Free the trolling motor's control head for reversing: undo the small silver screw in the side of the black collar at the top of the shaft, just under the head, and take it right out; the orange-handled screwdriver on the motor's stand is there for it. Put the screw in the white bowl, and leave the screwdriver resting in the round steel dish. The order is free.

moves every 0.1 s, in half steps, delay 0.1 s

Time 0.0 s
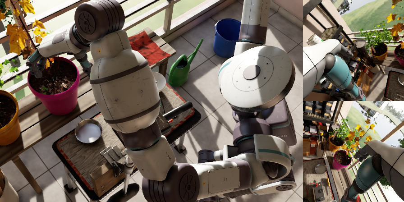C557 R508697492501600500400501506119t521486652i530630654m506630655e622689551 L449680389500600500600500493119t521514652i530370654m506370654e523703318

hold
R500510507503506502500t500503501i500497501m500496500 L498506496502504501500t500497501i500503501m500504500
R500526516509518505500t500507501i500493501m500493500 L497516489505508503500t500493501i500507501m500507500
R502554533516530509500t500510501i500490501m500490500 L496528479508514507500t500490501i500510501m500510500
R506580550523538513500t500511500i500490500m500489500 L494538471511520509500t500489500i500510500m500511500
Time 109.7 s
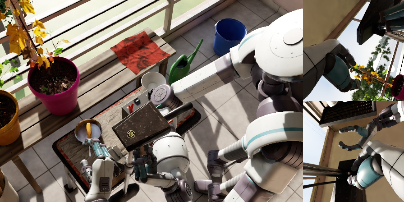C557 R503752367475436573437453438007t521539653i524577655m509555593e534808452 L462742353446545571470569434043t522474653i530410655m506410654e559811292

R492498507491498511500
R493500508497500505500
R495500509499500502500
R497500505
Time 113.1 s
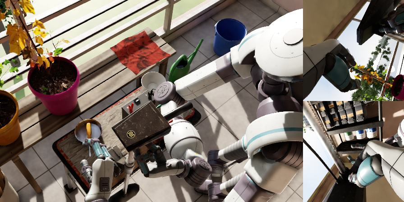C557 R502752369446433551425511435000t521545653i524571656m509555579e538814461 L462742353446545571470569434043t522474653i530410655m506410654e559811292

hold
R500500500
R502500497
R503500495
R506500494
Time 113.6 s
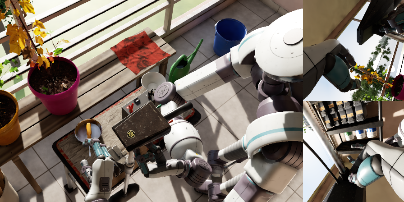C557 R502752369446433551425511435000t521545653i524571656m509555579e538814460 L462742353446545571470569434043t522474653i530410655m506410654e559811292

R507500492
R508502491
R508502491
R508504491
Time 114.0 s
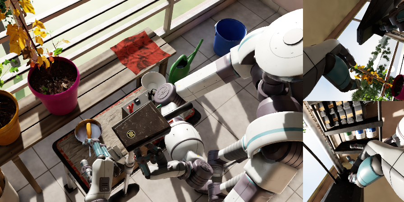C557 R503752367446433551425511435000t521545653i524571656m509555579e538814459 L462742353446545571470569434043t522474653i530410655m506410654e559811292

R508506491
R507504492
R502502497
hold
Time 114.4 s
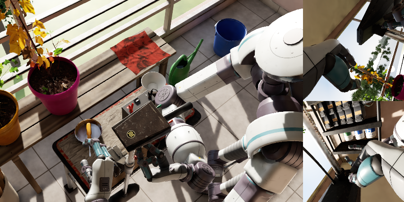C557 R505753366446433551425511435000t521545653i524571656m509555579e539815457 L462742353446545571470569434043t522474653i530410655m506410654e559811292

hold
R511514485 L499496495
R524532475498500499500 L497494485
R540552475497500498500e526522476 L496490475
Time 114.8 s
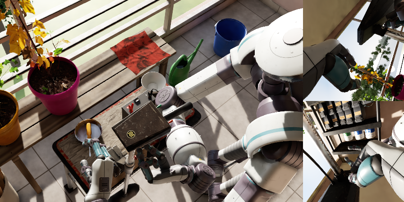C557 R505754365446433551425511435000t521545653i524571656m509555579e540816456 L462742353446545571470569434043t522474653i530410655m506410654e559811292

R546562492492500498500e531530490 L496486467
R547568534487498495500e537538524 L494484466
R543566573481498493500e539544557 L493484468
R540562595478498494500e538540578 L494482471
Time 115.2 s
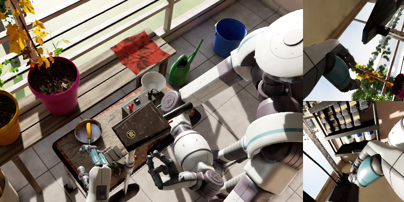C557 R514766364444437554425509434000t521545653i524571656m509555579e546822455 L461739347446545571470569434043t522474653i530410655m506410654e558808290

R535564599478498494500e542536584 L494484471
R533562600476496493500e542530591 L492484465
R528560599476496493500e551530596 L492486465
R522556603475496495500e578542600 L494488471
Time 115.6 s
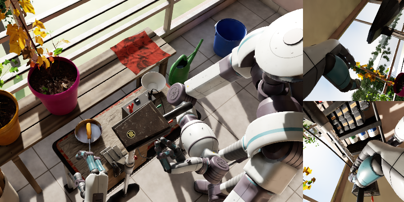C557 R523782387439451562428501430000t521545653i524571656m509555579e555830472 L459735339446545571470569434043t522474653i530410655m506410654e556805287

R518554605477496496500e586536607 L496490479
R514552607475494495500e598530614 L497492485
R509548609474494497500e585508621 L498490487
R503550610475492495500e563486626 L498498492
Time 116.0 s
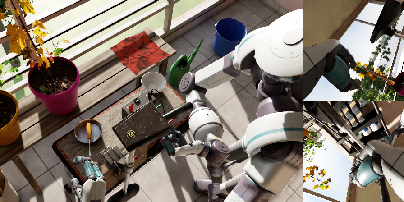C557 R527794409435465567431491428000t521545653i524571656m509555579e572837495 L458733335446545571470569434043t522474653i530410655m506410654e555802286

R496546611475490495500e543462633
R488542613475488495500e540448639
R483538615475488495500t502507498m500501499e540432639
R478538614474488492500e543418638
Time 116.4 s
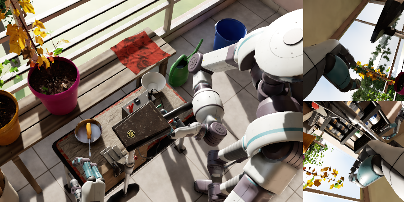C557 R526804433428479567436479426000t521545653i524571656m509555579e584830523 L458733334446545571470569434043t522474653i530410655m506410654e555801285

R474534614475486491500e544404636
R467534613476484489500e546390633
R463534613477482487500e550378626
R460530613478482485500e553364616
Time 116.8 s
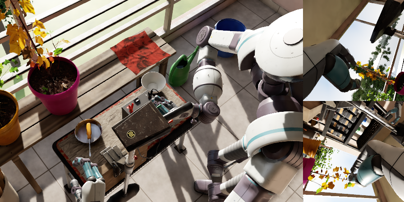C557 R520812457421496561443470424000t521544653i524571655m509556578e594810552 L458733334446545571470569434043t522474653i530410655m506410654e555802285

R460534613479482481500e559358603
R460534611478480478500e562354589
R462538610478478474500e568354574
R465544609479478467500e570358559
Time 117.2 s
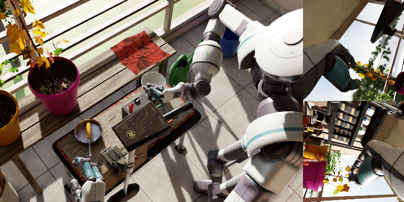C557 R513818478415513551448465422000t521544653i524571655m509556578e606781574 L458733334446545571470569434043t522474653i530410655m506410654e555801285

R469548609481478461500
R476556606482480455500
R484562599482480451500
R494564591483482449500
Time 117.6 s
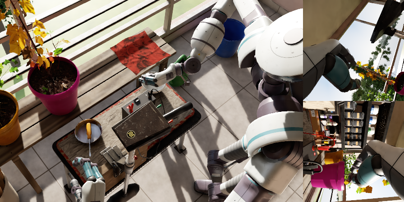C557 R506831503417546532451467419000t521544653i524571655m509556578e620753584 L458733334446545571470569434043t522474653i530410655m506410654e555801285

R502566584483484449500
R512570576486488448500
R518574573487490446500
R524576567488492445500
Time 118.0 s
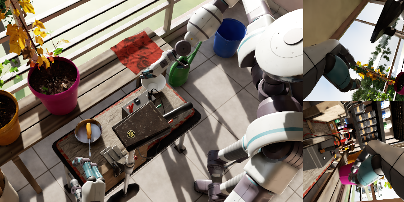C557 R508847520437576517449476418000t521544653i524571655m509556578e627742585 L458733334446545571470569434043t522474653i530410655m506410654e555801285

R529576563488492445500
R533578558490494446500
R538582559490496446500
R537576549491498451500
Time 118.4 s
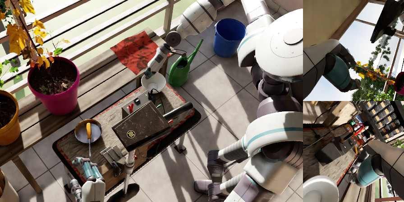C557 R516863532470595506446488417000t521544653i524571655m509556578e626743585 L458733334446545571470569434043t522474653i530410655m506410654e555801285

R533564540493500459500
R526550527496500467500
R520538518498500476500
R510520510
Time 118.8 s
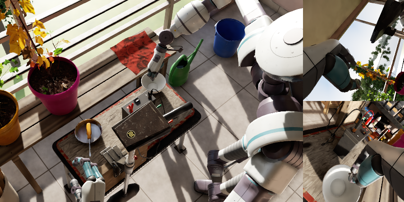C557 R524876539496600500444498417000t521544653i524571655m509556578e620750585 L458733334446545571470569434043t522474653i530410655m506410654e555801285

R502506504500500496500
R500500500
hold
hold
hold
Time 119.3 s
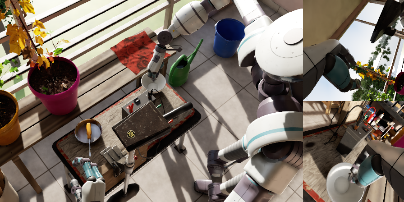C557 R525878540500600500444500417000t521544653i524571655m509556578e619751584 L458733334446545571470569434043t522474653i530410655m506410654e555801285

R499512502
R499526506
R498542511
R496552514
R497558512e474530492
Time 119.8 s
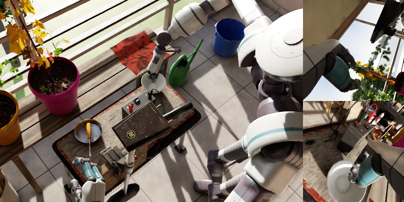C557 R525883542500600500444500417000t521544653i524571655m509556578e617754584 L458733334446545571470569434043t522474653i530410655m506410654e555801285

R497556510e477530492
R497548505
R501542503
R502532501
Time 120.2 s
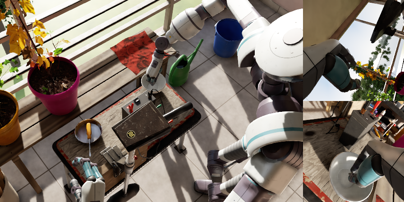C557 R524894544500600500444500417000t521544653i524571655m509556578e613761582 L458733334446545571470569434043t522474653i530410655m506410654e555801285

R502524501
R500512500
L500500500
hold
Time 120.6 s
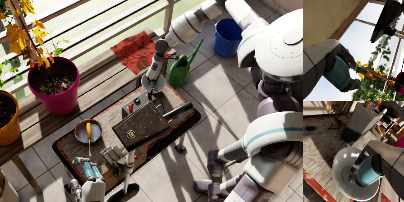C557 R524900544500600500444500417000t521544653i524571655m509556578e611765581 L458733334446545571470569434043t522474653i530410655m506410654e555801285

hold
hold
R500504500
R500510500
R500512500
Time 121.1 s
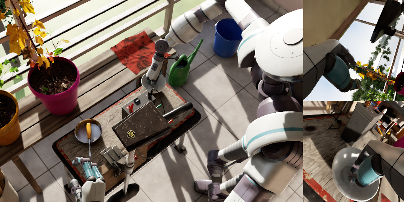C557 R524900544500600500444500417000t521544653i524571655m509556578e611765581 L458733334446545571470569434043t522474653i530410655m506410654e555801285

R500510500
R500510500
R500510500
R502500501
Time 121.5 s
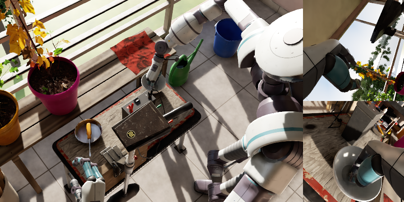C557 R524902544500600500444500417000t521544653i524570655m509556578e611766580 L458733334446545571470569434043t522474653i530410655m506410654e555801285

hold
R499500502
hold
hold
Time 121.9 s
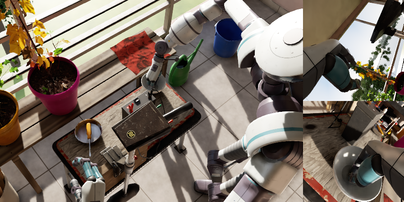C557 R524902544500600500444500417000t521544653i524570655m509556578e611766580 L458733334446545571470569434043t522474653i530410655m506410654e555801285

hold
Rt502506499i501495499
Rt500502500i500499500
R500498500t500499500i500501500
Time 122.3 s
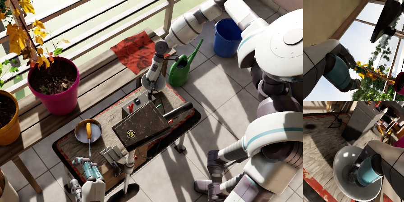C557 R524902544500600500444500417000t522543653i524571656m509556578e611766580 L458733334446545571470569434043t522474653i530410655m506410654e555801285

hold
Rt500499499
Rt500499500i500501500
Rt500497500i499504500
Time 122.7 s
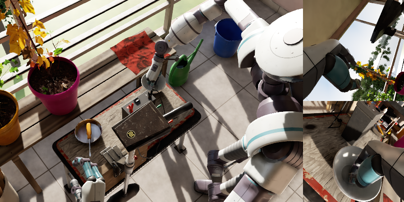C557 R524901544500600500444500417002t521542653i524572656m509556578e611766580 L458733334446545571470569434043t522474653i530410655m506410654e555801285

Rt500493500i499509499m500500502
Rt500493500m500497506
Rt500496500m500499506
Rm500499509
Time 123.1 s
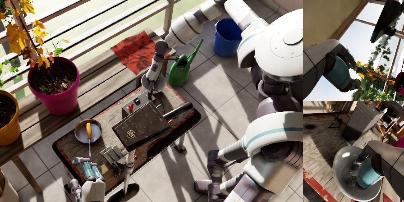C557 R524901544500600500444500417011t521536653i523579655m509555580e611766580 L458733334446545571470569434043t522474653i530410655m506410654e555801285

Rm500500507
Rm500501505
Rm500500503
Rm500500503
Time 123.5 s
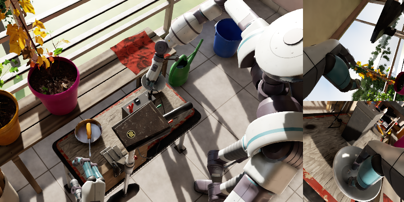C557 R524901544500600500444500417013t521535653i523581655m509555590e611766580 L458733334446545571470569434043t522474653i530410655m506410654e555801285

hold
hold
hold
R500482500t500497500i499503500
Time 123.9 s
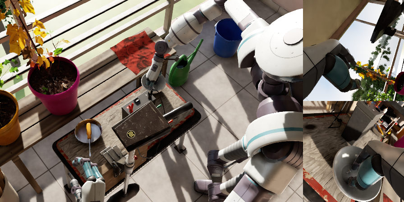C557 R524901544500600500444500417012t521535653i523581655m509554592e611766580 L458733334446545571470569434043t522474653i530410655m506410654e555801285

R500462500t500494500i499506500
R499436502t501491500i499509500
R500422500t501489500i499510500
R500412500t500490500i499509500
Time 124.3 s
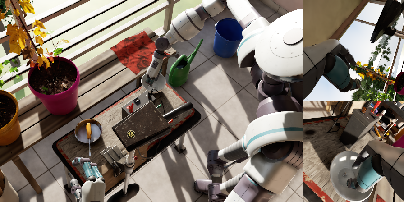C557 R524892544500600500444500417023t521528653i522588655m509554592e613761582 L458733334446545571470569434043t522474653i530410655m506410654e555801285

R500412500
R499412502
R500416500t500499500
R500426500
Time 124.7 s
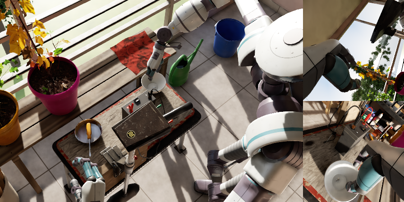C557 R524873544500600500444500417034t521520653i521596655m509554592e619750584 L458733334446545571470569434043t522474653i530410655m506410654e555801285

R502438501
R499452502
R498466499
R499484502
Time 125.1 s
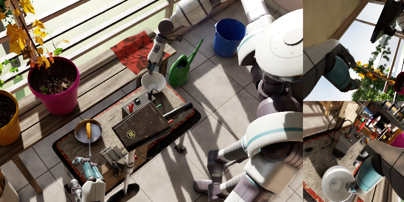C557 R524861544500600500444500417035t521520653i521596655m509554592e624743585 L458733334446545571470569434043t522474653i530410655m506410654e555801285

hold
R500500500
hold
hold
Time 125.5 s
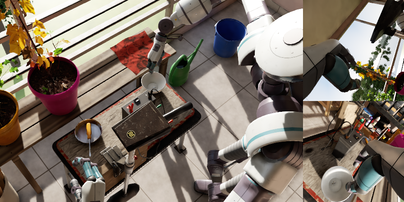C557 R524859544500600500444500417035t521520653i521596655m509554592e625742586 L458733334446545571470569434043t522474653i530410655m506410654e555801285

hold
hold
hold
hold
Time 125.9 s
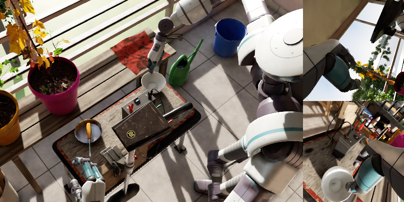C557 R524859544500600500444500417035t521520653i521596655m509554592e625742586 L458733334446545571470569434043t522474653i530410655m506410654e555801285

hold
hold
hold
hold
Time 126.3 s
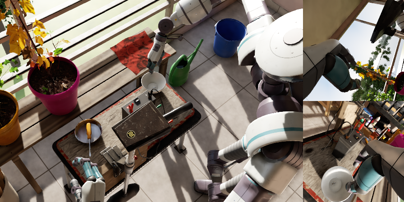C557 R524859544500600500444500417035t521520653i521596655m509554592e625742586 L458733334446545571470569434043t522474653i530410655m506410654e555801285

done
